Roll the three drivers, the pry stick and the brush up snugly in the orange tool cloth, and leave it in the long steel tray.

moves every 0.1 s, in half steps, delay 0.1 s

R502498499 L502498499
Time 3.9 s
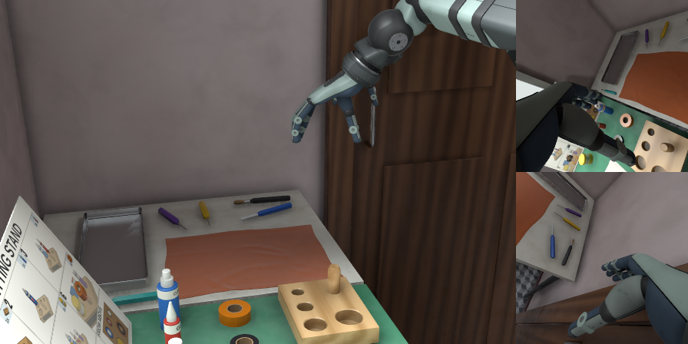C521 R560595621500600500403500523081t513490603i518589604m503590605r489590602e648532640 L530579504500600500597500476081t513510603i518411604m503411605r489410602e596530446

R502500499
R498506494500498500500
R490514488503496500500e484486484 L503500500
R482524481503494500500e476474468
R478534474503492500500e470470457
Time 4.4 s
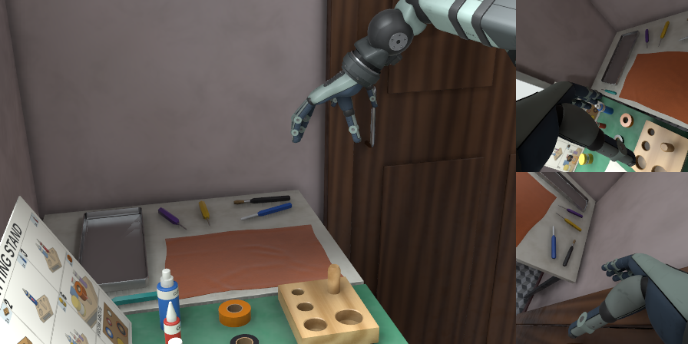C521 R559597620500600501402499521081t513490603i518589604m503590605r489590602e645529637 L530579505500600500597500476081t513510603i518411604m503411605r489410602e596530446

R477544472503490500500e463470450
R478550474504490502500e457466439
R482550478503490503500e454466432
R487548482500490503500e454470423
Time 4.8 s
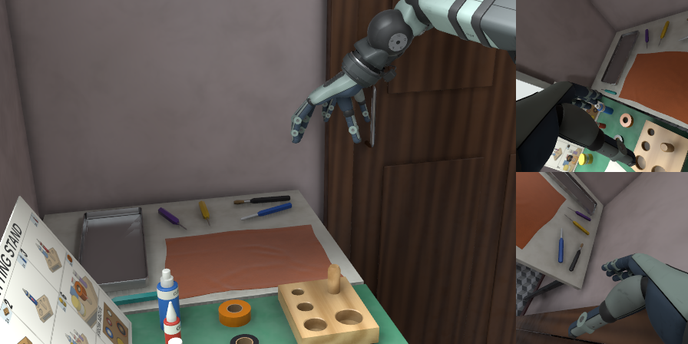C521 R554607614500600503401499515081t513490603i518589604m503590605r489590602e637522624 L530579504500600500597500476081t513510603i518411604m503411605r489410602e596530446

R493540488500492503500e455474418
R498530494498494504500e457480416
R502520496498494504500e462486420
R504510499497496505500e466492422
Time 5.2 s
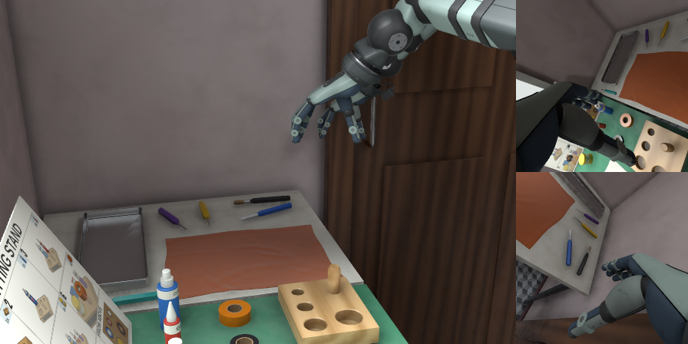C521 R552615612498600502400498509081t513490603i518589604m503590605r489590602e629518607 L530579504500600500597500476081t513510603i518411604m503411605r489410602e596530446

R503500500498496507500e470496429
R503494500e476500440
R502492499498498504500e482504453
R502492499498498504500e489504468
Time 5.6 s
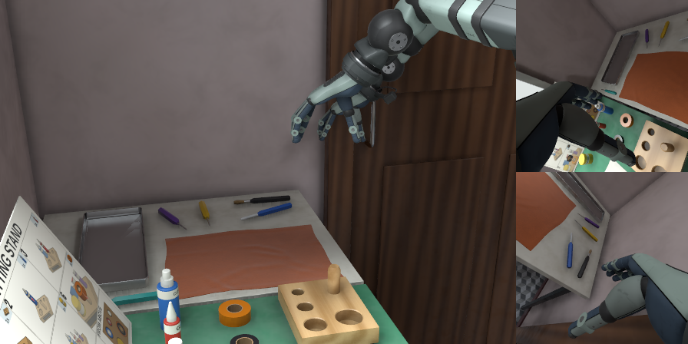C521 R552615612495600501400495507081t513490603i518589604m503590605r489590602e624517594 L530579504500600500597500476081t513510603i518411604m503411605r489410602e596530446

R503494500e492502484
hold
hold
hold
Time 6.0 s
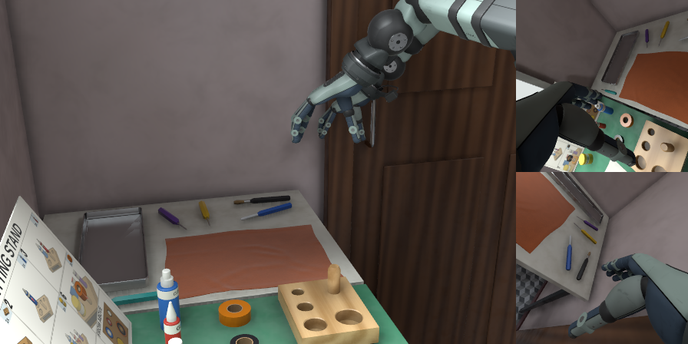C521 R552615612493600501400493506081t513490603i518589604m503590605r489590602e624517592 L530579504500600500597500476081t513510603i518411604m503411605r489410602e596530446

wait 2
R503498500
hold
R504498499
hold
R503498500
hold
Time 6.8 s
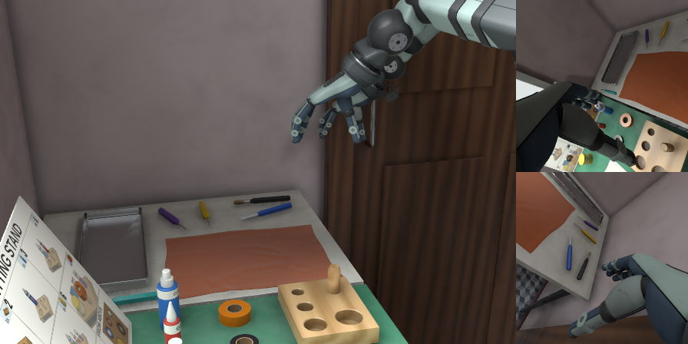C521 R552614612493600501400493506081t513490603i518589604m503590605r489590602e624517592 L530579504500600500597500476081t513510603i518411604m503411605r489410602e596530446

L503498500
Rr500497501
Ri501500500m501500500r500480500
Ri502500500r501451484
Rm502500500r502450462
Rr502469457
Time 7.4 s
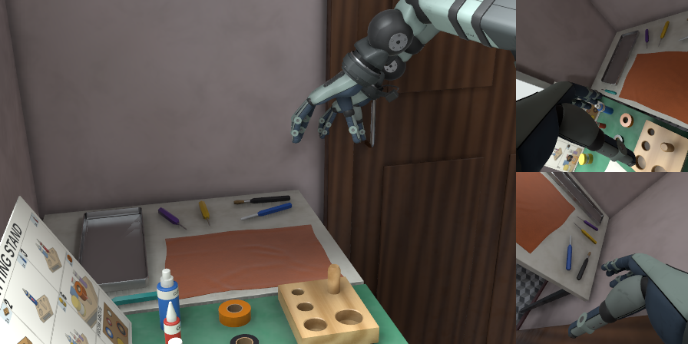C521 R552614612493600501400493506081t513490603i519589604m504590605r490551595e624517592 L530579504500600500597500476081t513510603i518411604m503411605r489410602e596530446

Rr501492474
Rr501499490
Rr500500495
B500500501
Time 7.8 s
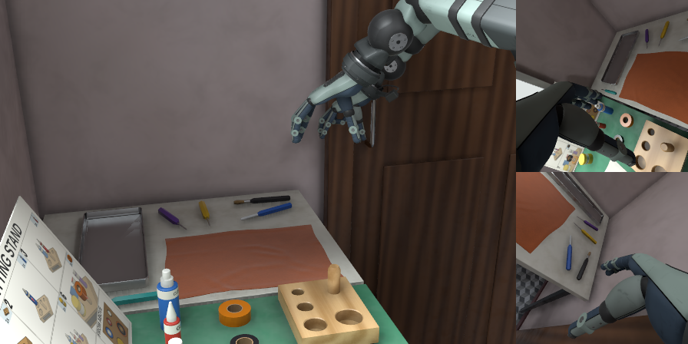C521 R552614612493600501400493506081t513489603i520589604m505590605r492533559e624517592 L530579504500600500597500476081t513510603i518411604m503411605r489410602e596530446

B502498507
B506496516
B511493527
B515490537
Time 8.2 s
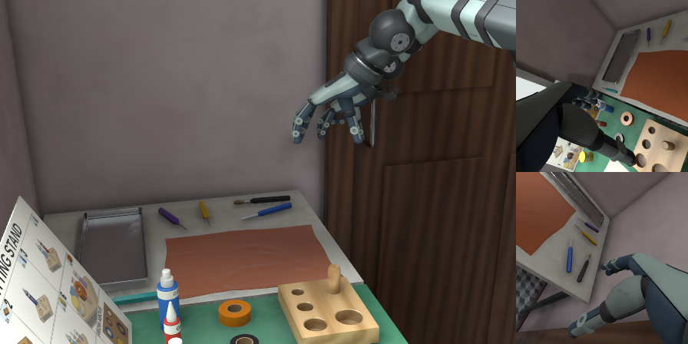C521 R549614610493600500400493503081t513489603i520589604m505590605r491533556e619517592 L530578501499600500598501479081t513510603i518411604m503411605r489410602e598530445

B518487546
B521486555
B524484563
B527483570
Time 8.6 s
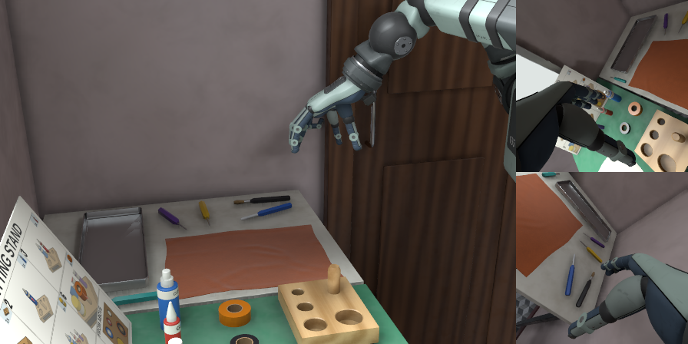C521 R532614599493600499401493489081t513489603i520589604m505590605r491533556e603517591 L528579490500600500600500493081t513510603i518411604m503411605r489410602e604530443

B529481575
B531481580
B532480583
B533480584
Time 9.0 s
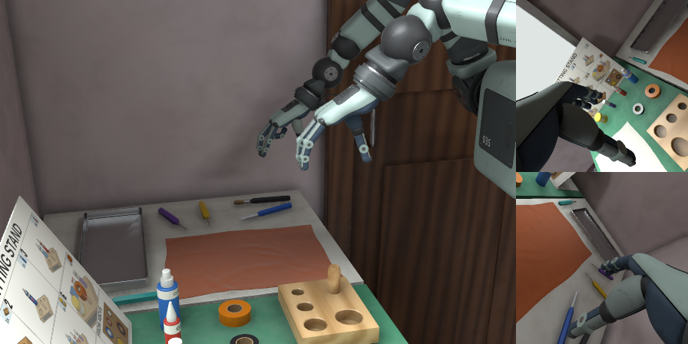C521 R510614578494600498406493468081t513489603i520589604m505590605r491533556e580517586 L530579470500600500599500515081t513510603i518411604m503411605r489410602e615530442

B533479584
B533479583
B532480581
B530481577
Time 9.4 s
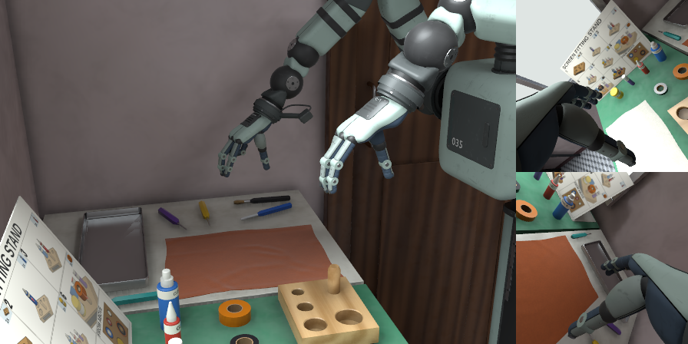C521 R491614550494600497416493446081t513489603i520589604m505590605r491533556e558517575 L537579451500600500593500538081t513510603i518411604m503411605r489410602e625530443

B528483571
B525484565
B522485558
B519487549
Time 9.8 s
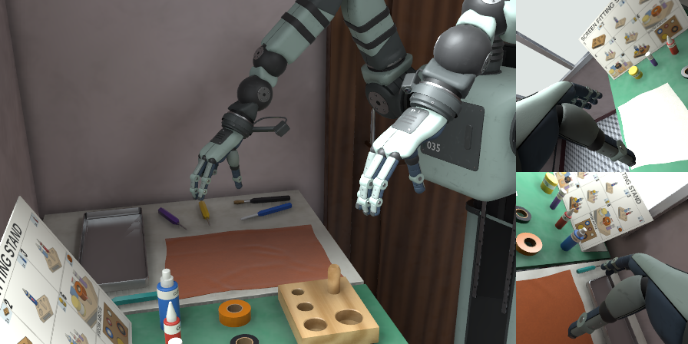C521 R480614524495600496429493430081t513489603i520589604m505590605r491533556e542517562 L545579435500600500583500556081t513510603i518411604m503411605r489410602e634530445

B516490541
B512492531
B507495520
B503497509
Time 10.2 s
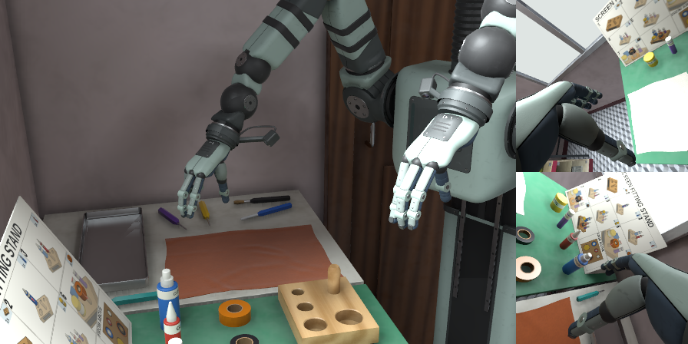C521 R477614509496600495437493423081t513489603i520589604m505590605r491533556e535517555 L551579428500600500576500565081t513510603i518411604m503411605r489410602e638530447

hold
hold
hold
hold
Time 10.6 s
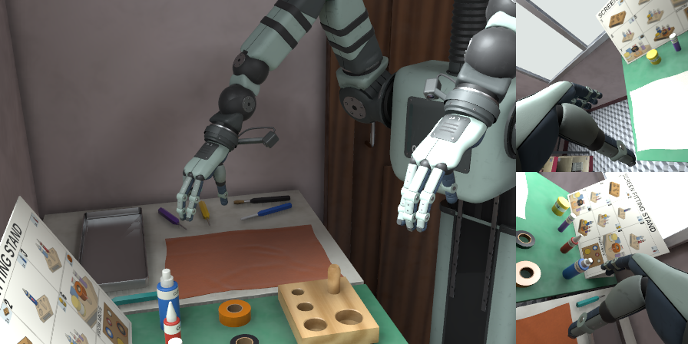C521 R477614508496600495437493422081t513489603i520589604m505590605r491533556e535517555 L552578428499600500576501565081t513510603i518411604m503411605r489410602e638530448

R475520498500486500500t500501500i500496501m500499500 L501518507500502500500
R448540497500468500500t500504501i500493501m500496500 L501536517500506500500
R418564495500452500500t500507501i500490501m500492500 L501558526500508500500
R401576494500444500500t500509501i500490500m500490500 L500570531500510500500
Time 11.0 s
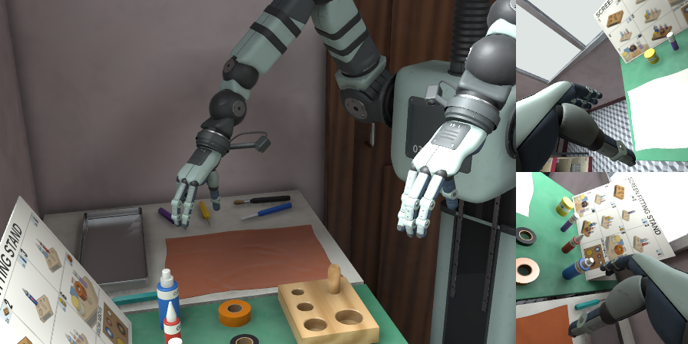C521 R471619507496600494449493414080t513492604i520583605m505587605r491533556e520525556 L553584429499600500578501563081t513510603i518411604m503411605r489410602e639532445

R401580497500442500500t500511500i500490500m500489500e371622524 L501574533500512500500
R410574495500444500500t500511500i500490500m500489500e386634538 L504572530500512500500
R424564496500450500500t500511500i500490500m500489500e408638540 L505566527500510500500
R438556497498460501500t500506500i500496500m500490500e433636532 L505558525500508500500
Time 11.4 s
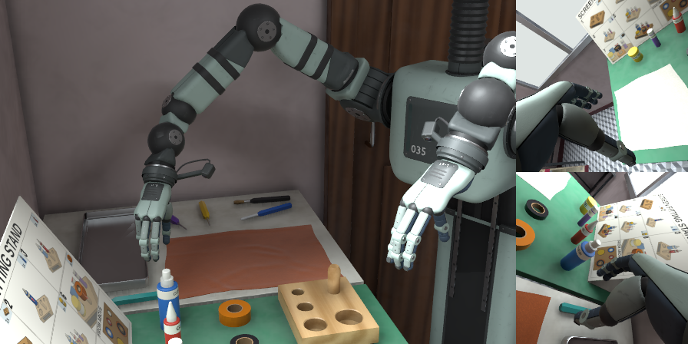C521 R451636504500600494488494401054t513505604i520570606m505573605r491533556e496551563 L552599435500600500582500557081t513510603i518411604m503411605r489410602e639537441

R449550495498464501500t500505500i500496500m500495500e454638523 L505550522500506500500
R459552498500474503500t500504500m500497500 L505546519500506500500
R473554502500488503500t500504500m500498500 L503540516500506500500
R489544499t500507499i500496499m500495499r500500499 L503530513
